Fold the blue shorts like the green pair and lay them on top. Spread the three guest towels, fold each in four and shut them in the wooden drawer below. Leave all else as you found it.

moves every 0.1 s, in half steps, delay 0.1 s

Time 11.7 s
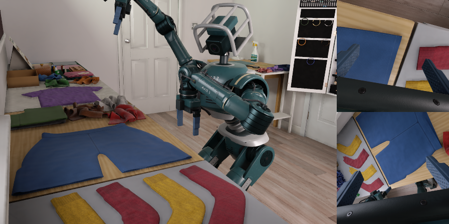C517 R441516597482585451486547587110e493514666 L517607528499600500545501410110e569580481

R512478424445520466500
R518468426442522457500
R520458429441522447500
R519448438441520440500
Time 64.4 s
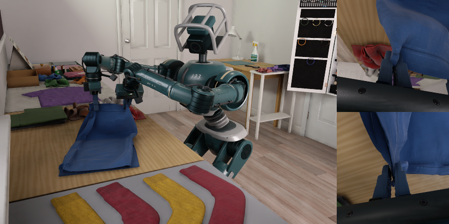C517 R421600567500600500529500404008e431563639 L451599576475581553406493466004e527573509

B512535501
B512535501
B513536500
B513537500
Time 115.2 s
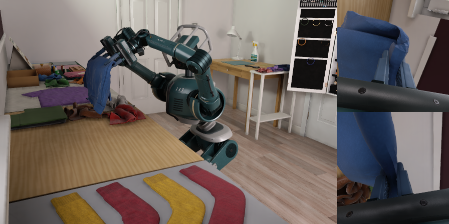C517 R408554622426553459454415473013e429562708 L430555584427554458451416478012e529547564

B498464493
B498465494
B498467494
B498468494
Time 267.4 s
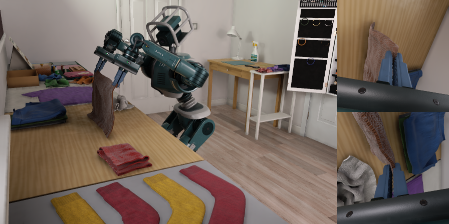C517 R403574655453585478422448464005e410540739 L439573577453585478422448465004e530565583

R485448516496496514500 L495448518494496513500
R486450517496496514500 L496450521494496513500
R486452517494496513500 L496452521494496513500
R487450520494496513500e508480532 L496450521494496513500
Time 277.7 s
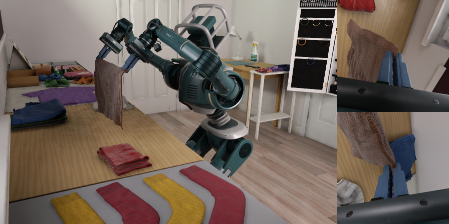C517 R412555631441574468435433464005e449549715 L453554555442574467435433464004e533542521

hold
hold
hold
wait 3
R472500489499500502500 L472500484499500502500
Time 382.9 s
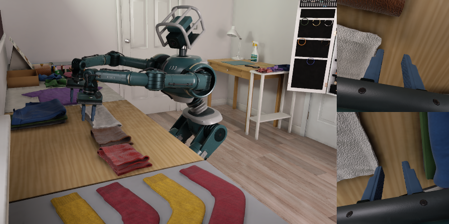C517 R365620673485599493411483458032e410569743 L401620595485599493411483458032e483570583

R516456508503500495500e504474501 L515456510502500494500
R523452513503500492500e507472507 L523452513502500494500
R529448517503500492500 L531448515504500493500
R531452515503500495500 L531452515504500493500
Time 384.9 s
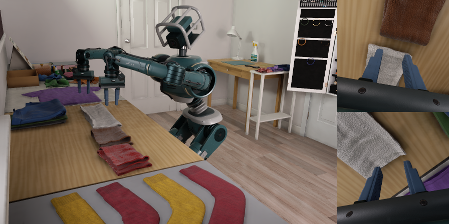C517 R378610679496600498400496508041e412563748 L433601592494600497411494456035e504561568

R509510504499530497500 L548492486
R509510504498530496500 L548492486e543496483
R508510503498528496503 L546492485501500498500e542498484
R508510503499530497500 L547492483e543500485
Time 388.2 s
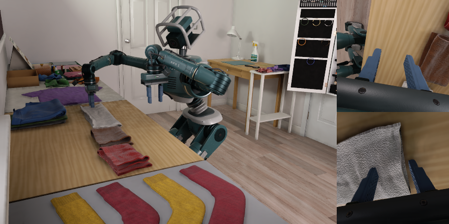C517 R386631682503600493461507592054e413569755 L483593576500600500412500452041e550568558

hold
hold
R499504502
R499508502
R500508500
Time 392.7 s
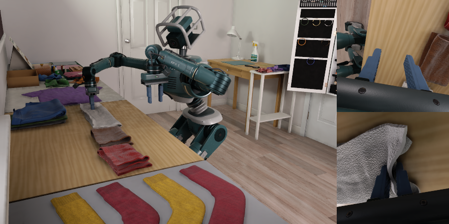C517 R388633677507598482461519590012e412573757 L483593576500600500412500452041e550568558

hold
R501508498501500498495
R501508498501500498495
R501508498500500500495
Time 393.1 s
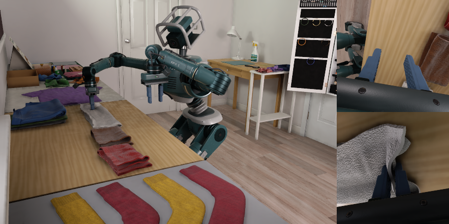C517 R388633677507598482461519590009e412573756 L483593576500600500412500452041e550568558

hold
hold
R500506500
hold
R502508501
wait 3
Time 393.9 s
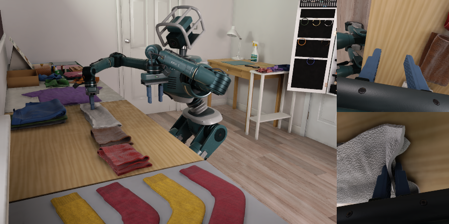C517 R388633676507598482461519590009e412573757 L483593576500600500412500452041e550568558

hold
R503486495
R505472489501500498500
R506466487
R507464486501500498500
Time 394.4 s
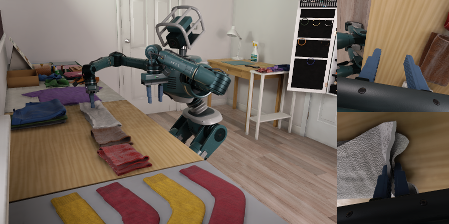C517 R389629675507598482461519590007e412572756 L483593576500600500412500452041e550568558

R507462483
R507462483501498498500
R507464483
R508466481
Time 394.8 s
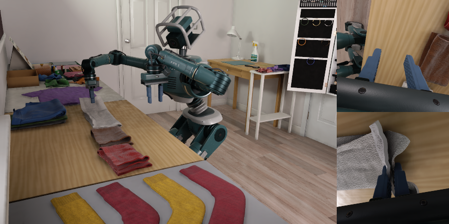C517 R391621672509598483461519590007e412569752 L483593576500600500412500452041e550568558

R508466481502500501500
R508468481504500501500e501476477
R509468479506500502500
R510466478505500503500
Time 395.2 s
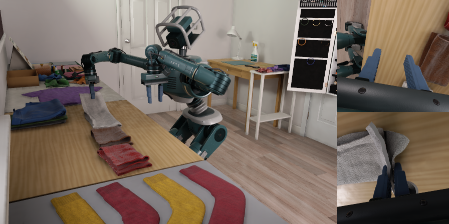C517 R393614667508599486461516590007e412565748 L483593576500600500412500452041e550568558

R511466476505500503500
R512466474505500503500
R513466473506500502500
R511466472506500502500
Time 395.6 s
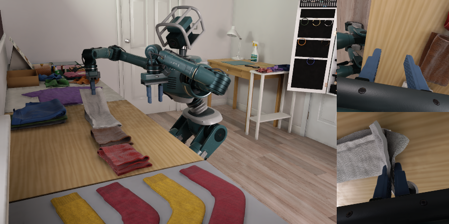C517 R395606662506599489460512591007e412560741 L483593576500600500412500452041e550568558

R511468472505498503500
R513470473505498503500
R514474471505500503500
R514476471506500502500
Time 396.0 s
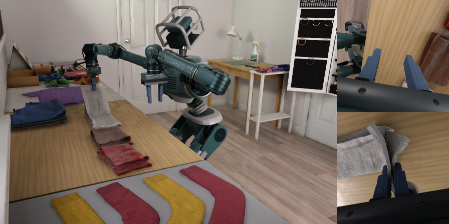C517 R398599656504600494459507591007e413556733 L483593576500600500412500452041e550568558

R513478470506500502500
R513482470507500504500e512478460
R513486470507500504500
R514490471505498503500
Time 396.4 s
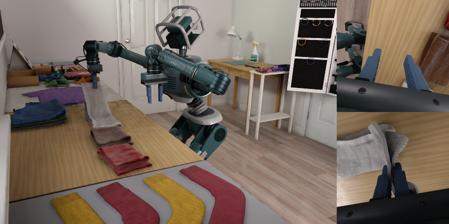C517 R402595649501600498459502591007e415552725 L483592576500600500412500452041e550568558

R514496471505498503500
R514500471505500503500
R514506471504500501500
R514510468504500501500
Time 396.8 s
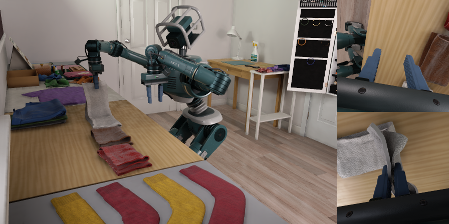C517 R405594643500600502459498591007e417550717 L483593576500600500412500452041e550567558

R514514468503500502500
R515518469503500502500
R515522469503498502500
R516524468503498502500
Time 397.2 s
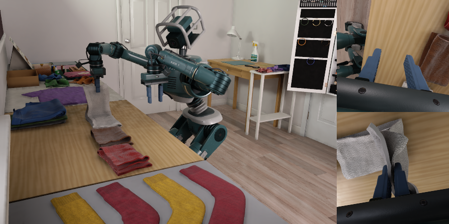C517 R408597636499600504459496591007e419552709 L483593576500600500412500452041e550567558

R515524467503500502500e514506464
R514526468503500502500e515506462
R514526471503500502500
R514528471503500502500
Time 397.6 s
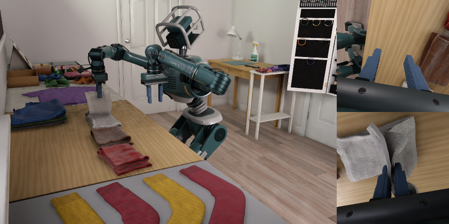C517 R411603629497600507458493591007e422554701 L483593576500600500412500452041e550568558

R514528471503498502500
R514526471503498502500
R513526473504500501500
R512526474
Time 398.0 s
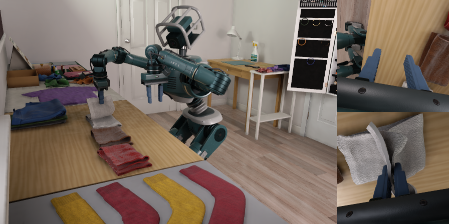C517 R415609622496600509458490590007e425557693 L483593576500600500412500452041e550568558

R512528474503500502500
R511528476
R511528476
R511530476502500501500
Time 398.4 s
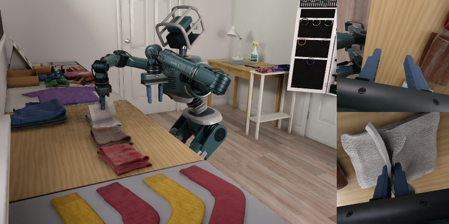C517 R417615617495599511458488590007e429561686 L483593576500600500412500452041e550568558

R513530477
R513532477502498501500
R510532478
R510534478503500502500
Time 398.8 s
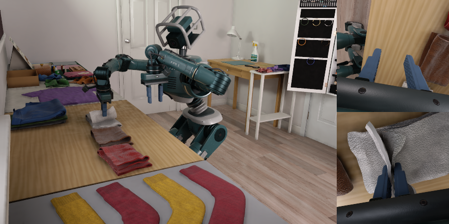C517 R420622612495599512458487590007e433566681 L483593576500600500412500452041e550568558

R510534481
R509532482
R505518489
hold
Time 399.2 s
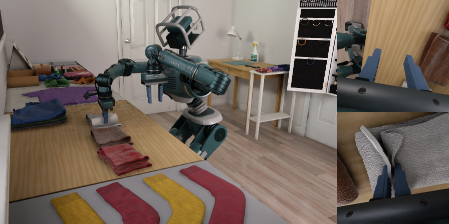C517 R422629608494599513458486590007e438572675 L483593576500600500412500452041e550568558

hold
hold
hold
R501498498500500500506
R499496497
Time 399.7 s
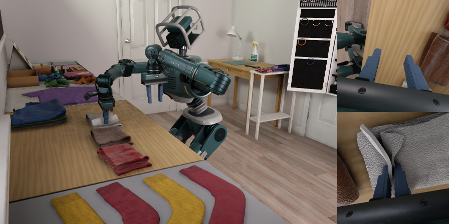C517 R422629607494599513458486590007e438572675 L483593576500600500412500452041e550568558

R501496498498500499506
R502496497
R501496496500500500507
R503496495500498500500
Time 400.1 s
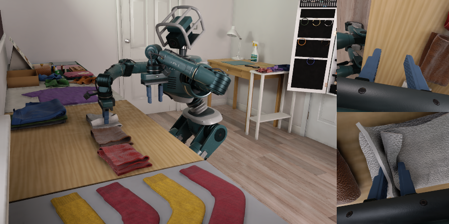C517 R422628607494599512458487590023e438572674 L483593576500600500412500452041e550568558

R503496495498498499504
R502496494497500498500
R504496491495502497500
R508498484489500495500e495490504
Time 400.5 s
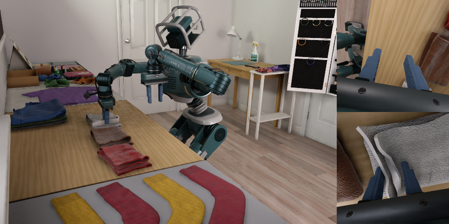C517 R423627605496599510457489590030e439572674 L483593576500600500412500452041e550568558

R510498478484500495500
R510496473483500493500
R515496469482500491500
R514496471484500492500
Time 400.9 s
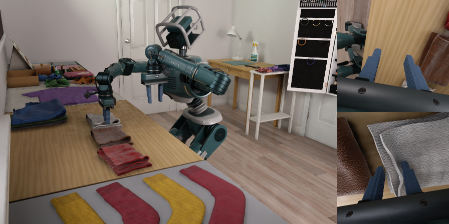C517 R426627600500600499457501590030e438571675 L483593576500600500412500452041e550568558

R509492475486500493500
R509484479489500495500
R508474481492500497500
R507464486
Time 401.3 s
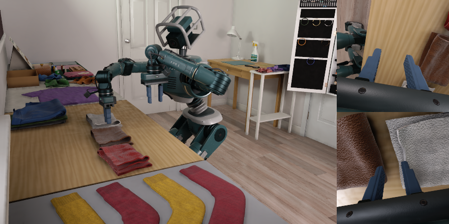C517 R428624595505599489457512590030e438571675 L483593576500600500412500452041e550568558

R503460492498500499500
R499460502500500500500
R495458511503500502500
R491454521506500502500
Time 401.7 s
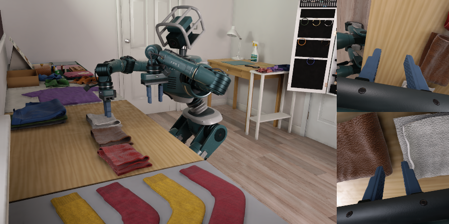C517 R428615594505599489457512590030e440568674 L483593576500600500412500452041e550568558

R487452527506500502500
R482450534505500503500
R483452537505500503500
R488468526e490474519
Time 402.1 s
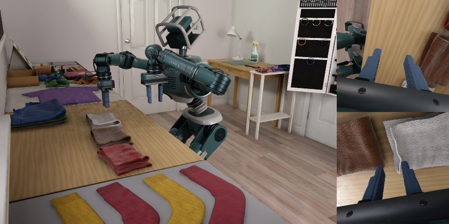C517 R425604601503600493457508590030e439562677 L483593576500600500412500452041e550568558

hold
hold
hold
hold
B500501500
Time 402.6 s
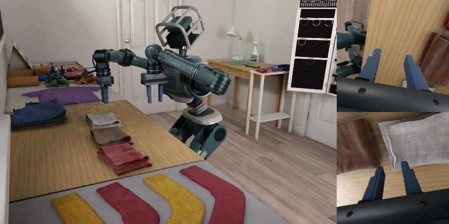C517 R424602603503600494457507590030e437559679 L483593576500600500412500452041e550568558

B500504499
R500500500 B500507498
B500509497
B499511496
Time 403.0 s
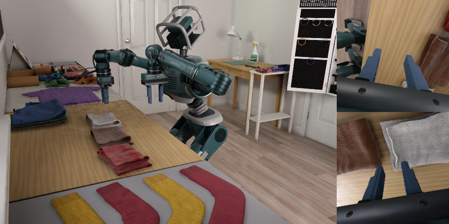C517 R425602601503600494457507590030e438559678 L484593574500600500412500453041e550568557

B499514496
B499517495
B500519494
B500521494
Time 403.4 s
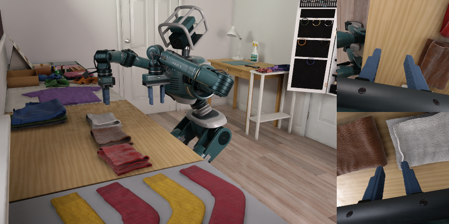C517 R427602597503600494459507591030e441559674 L485593569500600500411500454041e552568551

B499523493
B499526492
B499528492
B499530492
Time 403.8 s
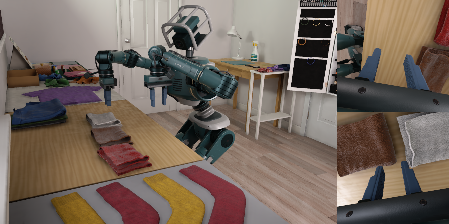C517 R430602590503600494461507592030e446559667 L488592561500600500410500456041e554568542

B499531491
B499533490
B499534490
B499535490
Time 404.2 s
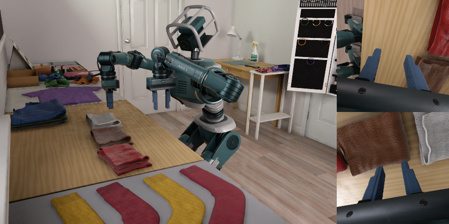C517 R434602580503600494463507593030e452559657 L491593550500600500409500459041e556568529

B499536489
B499537488
B499538488
B499539489
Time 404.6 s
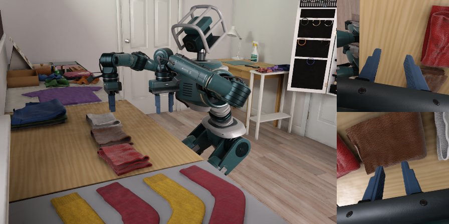C517 R439602570502600494467507594030e459559646 L494593537500600500408500462041e559568514

B499539489
B499539488
B499539488
B499539488
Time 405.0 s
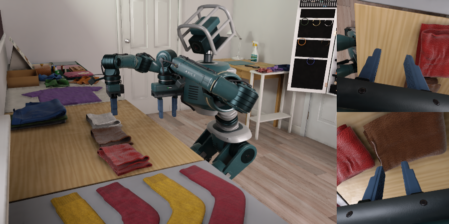C517 R443602558502600493470507595030e466559633 L497593523500600500406500465041e561568498

B499539489
B499539489
B499537489
B499537489
